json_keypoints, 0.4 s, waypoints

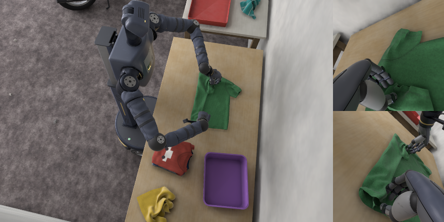R 478 -149 808, 0 4 -100, -1 100 4, 16, tips 15 31 124, 21 65 126, 4 59 125, -13 62 122, -27 62 109. L 520 164 807, -6 -4 -100, -83 -55 8, 19, tips 15 -30 124, 21 -64 125, 4 -64 125, -13 -63 122, -28 -63 109. Base. Camera 469 -887 2382, -13 43 -89, 97 24 -2
{"right": {"points": [477.5, -154.2, 928.0, 477.9, -167.3, 807.3, 477.5, -131.6, 808.8], "thumb": [15.5, 31.0, 123.9], "index": [21.0, 64.5, 125.8], "middle": [3.9, 58.9, 125.0], "ring": [-12.8, 62.0, 121.7], "little": [-27.5, 62.2, 109.1]}, "left": {"points": [527.4, 169.3, 926.7, 503.6, 153.5, 808.5, 535.8, 174.9, 805.5], "thumb": [15.3, -30.0, 124.2], "index": [20.9, -63.6, 125.3], "middle": [3.7, -64.0, 125.0], "ring": [-12.6, -63.2, 121.8], "little": [-27.8, -63.3, 109.4]}, "base": [0.0, 0.0, 0.000]}

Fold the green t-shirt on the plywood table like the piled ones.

{"right": {"points": [479.3, -154.2, 930.2, 478.8, -169.6, 809.7, 478.5, -130.9, 811.0], "thumb": [15.4, 30.2, 123.8], "index": [21.0, 63.4, 125.2], "middle": [4.4, 63.7, 125.5], "ring": [-12.7, 62.9, 121.7], "little": [-27.9, 66.2, 109.1]}, "left": {"points": [527.5, 169.2, 929.4, 503.1, 153.1, 811.2, 536.7, 175.2, 808.2], "thumb": [14.5, -28.9, 124.0], "index": [21.0, -64.8, 125.2], "middle": [3.6, -65.0, 125.1], "ring": [-12.6, -64.2, 121.8], "little": [-28.1, -66.5, 109.4]}}
